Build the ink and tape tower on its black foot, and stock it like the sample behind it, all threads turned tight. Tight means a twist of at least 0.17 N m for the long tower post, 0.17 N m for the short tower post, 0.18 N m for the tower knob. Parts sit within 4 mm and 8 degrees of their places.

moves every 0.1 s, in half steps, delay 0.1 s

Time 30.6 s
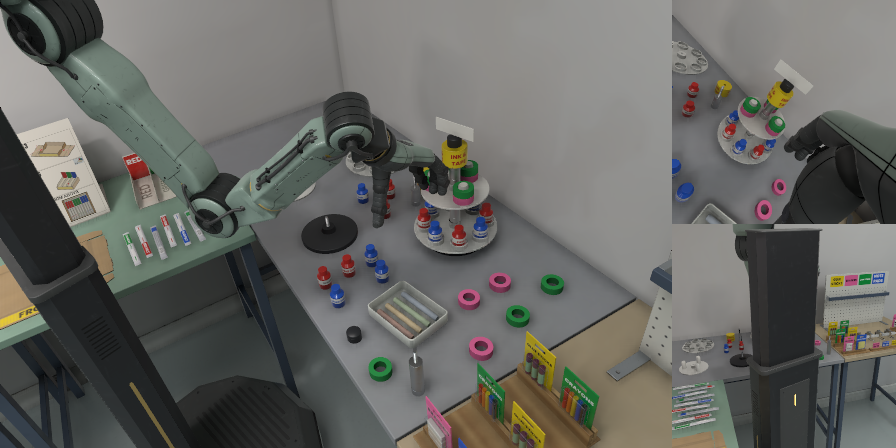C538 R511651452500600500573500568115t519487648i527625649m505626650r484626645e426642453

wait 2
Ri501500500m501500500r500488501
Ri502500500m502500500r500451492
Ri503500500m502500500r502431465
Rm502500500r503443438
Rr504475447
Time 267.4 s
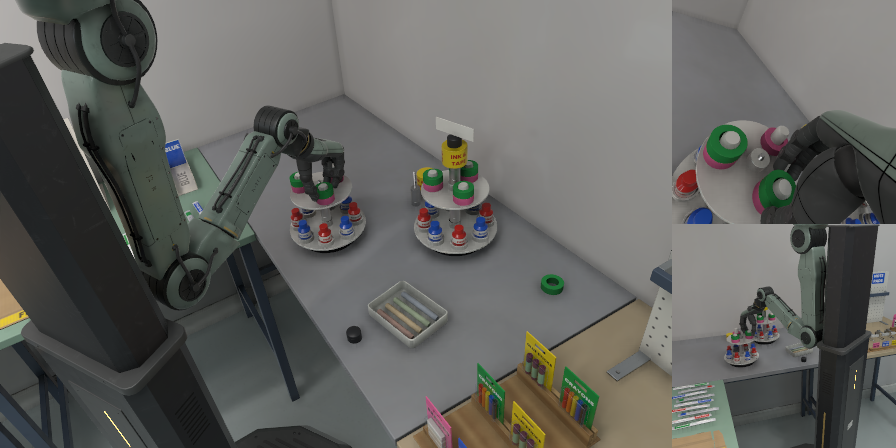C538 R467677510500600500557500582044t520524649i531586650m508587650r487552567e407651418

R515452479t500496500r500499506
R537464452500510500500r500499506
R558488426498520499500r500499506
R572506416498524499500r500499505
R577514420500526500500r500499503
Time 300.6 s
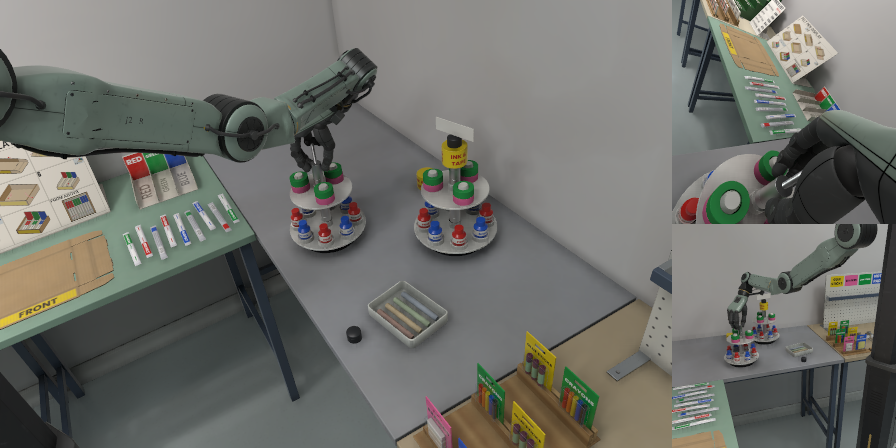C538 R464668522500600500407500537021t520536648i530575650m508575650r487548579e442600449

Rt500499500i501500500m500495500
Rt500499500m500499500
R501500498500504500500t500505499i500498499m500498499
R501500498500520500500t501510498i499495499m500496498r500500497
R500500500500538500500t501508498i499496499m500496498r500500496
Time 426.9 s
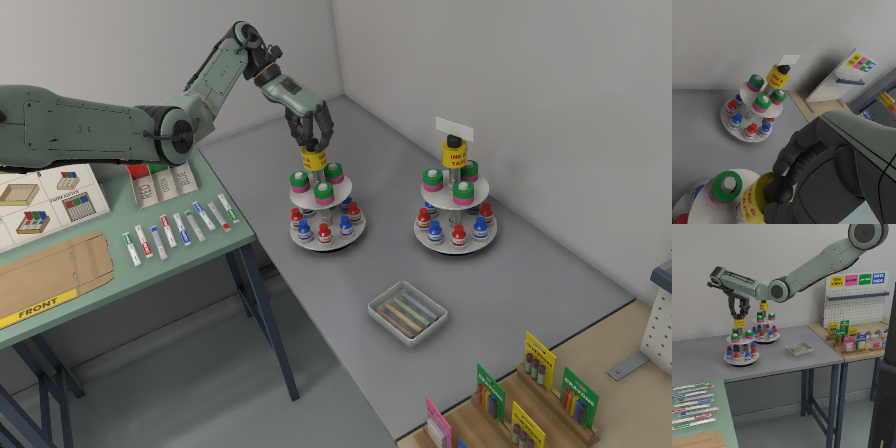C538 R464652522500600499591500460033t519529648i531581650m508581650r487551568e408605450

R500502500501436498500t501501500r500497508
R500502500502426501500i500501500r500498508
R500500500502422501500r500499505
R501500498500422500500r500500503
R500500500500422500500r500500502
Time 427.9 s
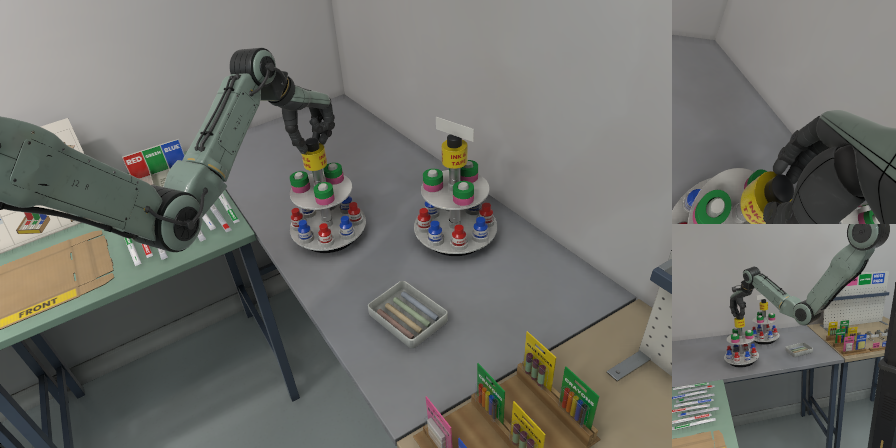C538 R464652522501600499556500583034t519530648i531582650m508582650r487548580e411626425

R502500501500430503500
R502500501500428503500
R500500500500428503500
R502498501500428503500
R503500500500426503500
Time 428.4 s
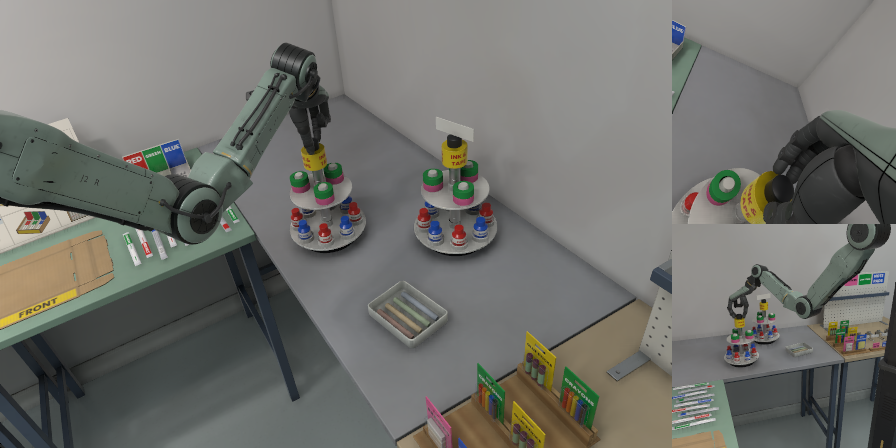C538 R464652522501600500491501600034t519530648i531582650m508582650r487548580e422620427

R501500498500424503500
R500500500500426503500
R500498500500436503500
R500498500499446502500
R500498500499450502500
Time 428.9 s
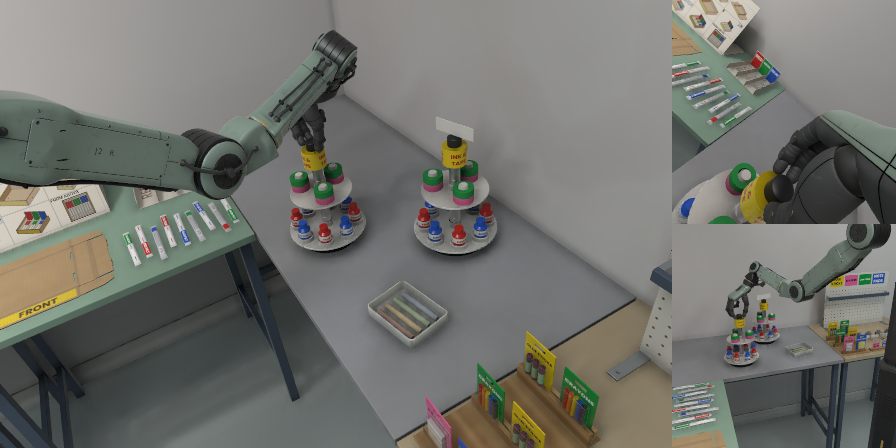C538 R464652522500600500437500578034t519530648i531582650m508582650r487548580e433608434

R500498500500452500500
R500498500500460500500
R500498500500470500500
R500498500
hold
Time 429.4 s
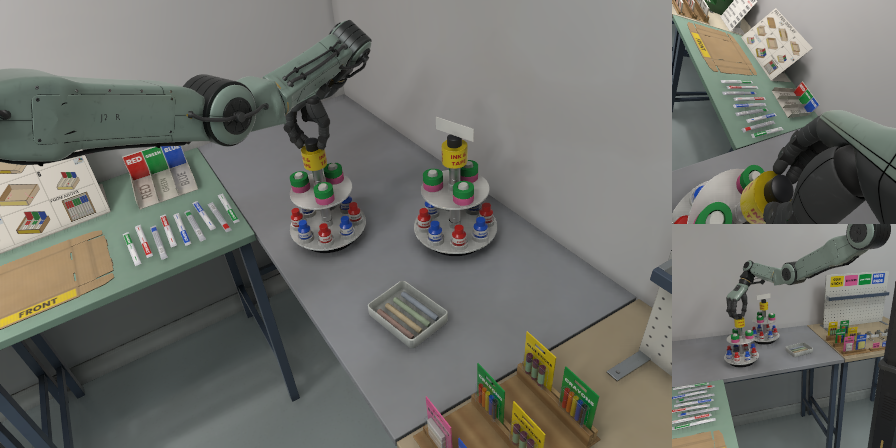C538 R464652522500600500413500550034t519530648i531582650m508582650r487548580e440589444

hold
hold
Rt500502500i500498500m500497500
Rt500504500i500496500m500495500
Rt500504500
Rt500499500i500496500m500495500
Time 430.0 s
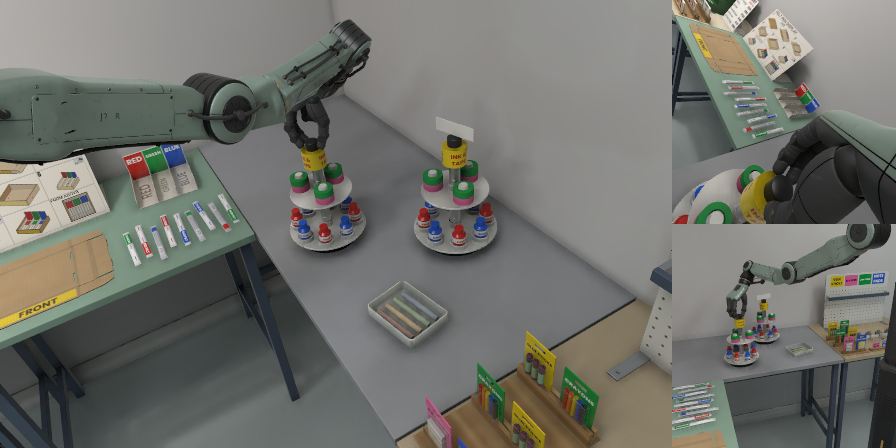C538 R464652522500600500413500550030t520531648i531581650m508579650r487548580e440589444

Ri500496500m500495500
Ri500496500m500501500
Rt500503500i500499500m500498499
Rt501514497i499496498m500493497r500501498
Rt502520495i499492497m500490496r500500496
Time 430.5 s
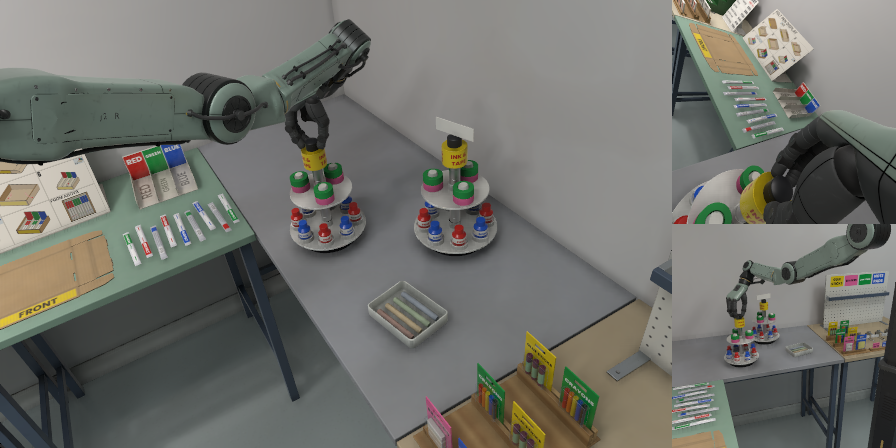C538 R464652522500600500413500550027t519530649i531576650m508577650r487548580e440589444

hold
R500500500500506500500i499491498m499490497r500500496
R500500500500522500500r500500497
R498498499500534500500i498492498r500500497
R500500497500538500500t502520494i498491497m500490496r500501497
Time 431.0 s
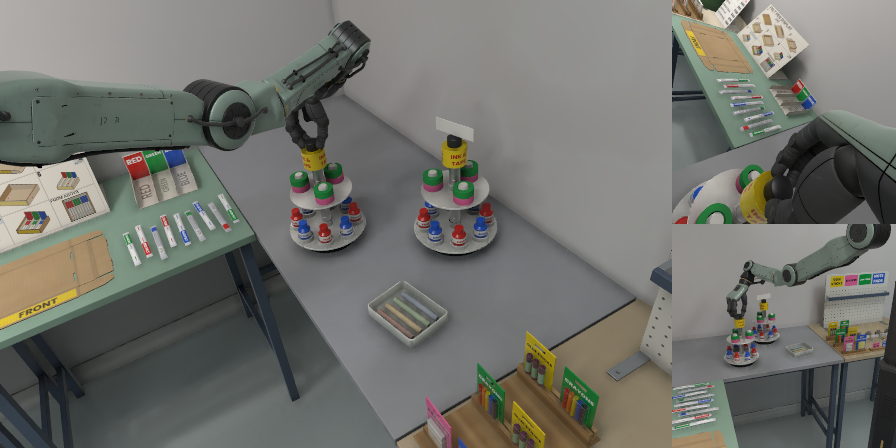C538 R464652522500600500417500556023t520533648i531576650m508575650r487549574e439593442

R501500498500544500500t502523493i498490497m500488495r500501497
R500500500500554500500t503525492i498488496m499487494r500501497
R500500500500560500500r500501497
R500500500500564500500t502525492
R500502500500570500500r500502498
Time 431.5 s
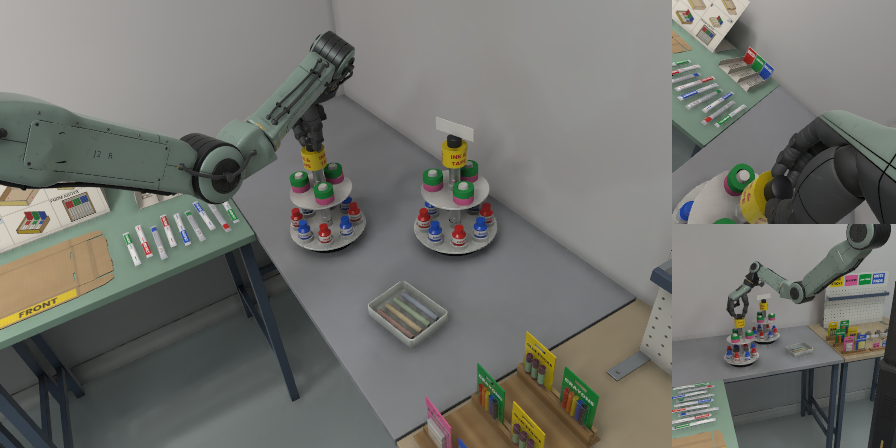C538 R464652522500600500451500587023t520534648i530576650m507575650r487550569e431611432

R500502500500576500500
R500500500498576499500
R500502500498574499500
R500502500500574500500
R498502499500572500500
